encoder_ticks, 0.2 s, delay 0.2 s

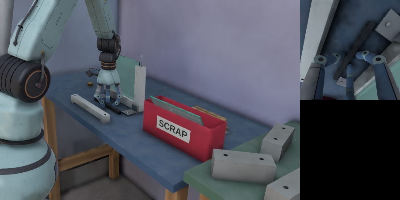R joints -37 18 121 -13 32 33, 302 246 19, 0 0 -100, 97 25 0, 34, tips 0 -24 146, 22 13 146, -22 13 146. Torso joints 146. Base. Camera -85 -907 512, 42 83 -36, 90 -43 5
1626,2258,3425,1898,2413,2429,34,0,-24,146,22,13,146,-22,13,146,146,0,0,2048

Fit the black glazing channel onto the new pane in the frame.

1627,2265,3427,1894,2404,2432,12,0,-13,144,10,5,143,-9,5,143,146,0,0,2048
